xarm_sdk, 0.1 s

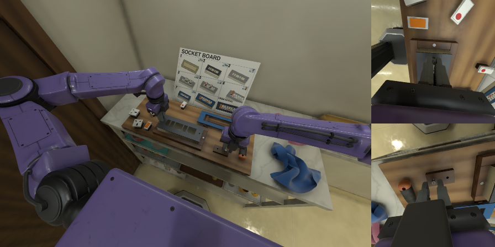R 398 -60 70, 0 0 -100, 0 100 0, 20. L 422 277 103, 1 0 -100, 99 -12 1, 8. Base. Head 22 55. Camera 117 27 586, 53 21 -82, 37 -93 0
right.set_servo_cartesian([398.3, -60.3, 70.0, -180.0, 0.1, 180.0])
right.set_gripper_position(184)
left.set_servo_cartesian([421.9, 276.7, 103.4, 179.6, 0.1, 83.3])
left.set_gripper_position(71)
base.move(0.0, 0.0, 0.0)
head.move(21.9, 55.0)

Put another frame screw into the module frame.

right.set_servo_cartesian([398.3, -60.2, 54.7, -180.0, 0.0, 180.0])
left.set_servo_cartesian([421.8, 276.5, 103.6, 179.6, 0.1, 83.3])
left.set_gripper_position(1)
